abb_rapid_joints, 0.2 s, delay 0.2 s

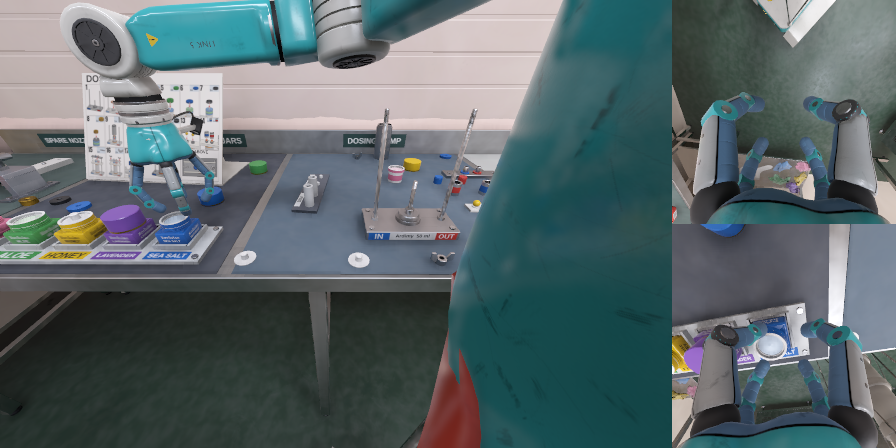R joints 70 38 -67 72 -101 85 66, 550 -199 84, 0 0 -100, -94 35 0, 53, tips 0 -33 124, 33 0 124, 0 33 124, -34 0 124. L joints 73 64 -76 132 -96 82 -97, 335 218 137, 1 0 -100, -100 1 -1, 59, tips 0 36 123, 36 0 123, 0 -36 123, -36 0 123. Torso joints 484. Base. Head -54 34. Camera 128 -71 273, 48 -67 -57, -81 -58 0
T_ROB_R: MoveAbsJ [70.3,37.8,-67.0,71.7,-101.3,85.2,66.4], vmax, fine, tool0;
T_ROB_R: g_MoveTo 53.0;
T_ROB_R: Set_thumb [0.0,-33.2,123.5];
T_ROB_R: Set_index [32.8,0.0,123.5];
T_ROB_R: Set_middle [0.0,33.3,123.8];
T_ROB_R: Set_ring [-33.7,0.0,123.5];
T_ROB_L: MoveAbsJ [73.4,64.4,-75.6,132.0,-96.3,81.9,-97.3], vmax, fine, tool0;
T_ROB_L: g_MoveTo 59.4;
T_ROB_L: Set_thumb [0.0,36.4,123.3];
T_ROB_L: Set_index [36.2,0.0,123.0];
T_ROB_L: Set_middle [0.0,-36.3,123.3];
T_ROB_L: Set_ring [-36.4,0.0,123.1];
Set_torso [483.6];
Set_base [0.0,0.0,0.0];
Set_head [-54.4,34.5];

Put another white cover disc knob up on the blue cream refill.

T_ROB_R: MoveAbsJ [63.0,57.9,-63.9,91.9,-98.7,84.8,68.2], vmax, fine, tool0;
T_ROB_R: g_MoveTo 53.7;
T_ROB_R: Set_thumb [0.0,-33.4,123.5];
T_ROB_R: Set_index [33.5,0.0,123.5];
T_ROB_R: Set_middle [0.0,33.7,123.7];
T_ROB_R: Set_ring [-33.4,0.0,123.5];
T_ROB_L: g_MoveTo 59.7;
T_ROB_L: Set_thumb [0.0,36.5,123.2];
T_ROB_L: Set_index [36.0,0.0,123.0];
T_ROB_L: Set_middle [0.0,-36.6,123.3];
T_ROB_L: Set_ring [-36.3,0.0,123.1];
Set_base [0.1,0.0,0.0];
